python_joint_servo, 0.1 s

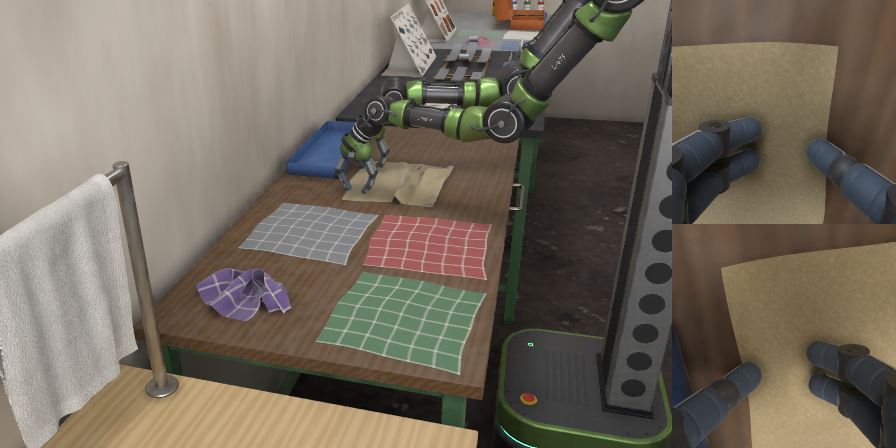R joints -12 26 66 -10 -53 -164, 684 -105 857, 1 0 -100, -100 1 -1, 30, tips 0 -24 146, 12 23 146, -12 23 146. L joints -17 27 64 -13 -53 -160, 681 64 857, 0 0 -100, 100 -1 0, 30, tips 0 24 145, 12 -23 147, -12 -23 146. Torso joints 684. Base. Camera 252 1702 1585, 26 -86 -45, -96 -28 -3
right.servo_j([-0.215, 0.453, 1.158, -0.178, -0.925, -2.858])
right.gripper.move(0.030)
right.move_thumb(0.000, -0.024, 0.146)
right.move_index(0.012, 0.023, 0.146)
right.move_middle(-0.012, 0.023, 0.146)
left.servo_j([-0.288, 0.478, 1.118, -0.228, -0.925, -2.790])
left.gripper.move(0.030)
left.move_thumb(0.000, 0.024, 0.145)
left.move_index(0.012, -0.023, 0.147)
left.move_middle(-0.012, -0.023, 0.146)
torso.move(0.684)
base.move(0.000, 0.000, 0.000)

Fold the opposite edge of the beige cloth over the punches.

right.servo_j([-0.214, 0.458, 1.141, -0.177, -0.915, -2.858])
left.servo_j([-0.289, 0.482, 1.103, -0.230, -0.915, -2.786])
